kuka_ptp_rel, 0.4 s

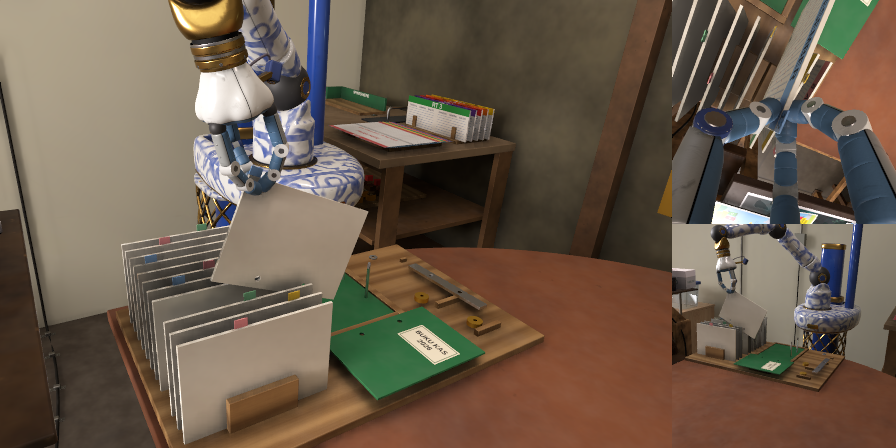R joints 56 42 34 68 -8 82 -26, 510 -267 318, 2 26 -97, 100 0 2, 1, tips 0 -11 147, 7 5 145, -4 5 145. Torso joints 549. Base. Camera 1071 -517 524, -77 51 -39, 53 84 6

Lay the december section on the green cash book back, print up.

PTP_REL {A1 0.47, A2 -4.77, A3 3.89, A4 6.32, A5 9.63, A6 1.72, A7 3.66}
GRIP(0.4)
SET_thumb({thumb_x 0.0, thumb_y -1.1, thumb_z 0.4})
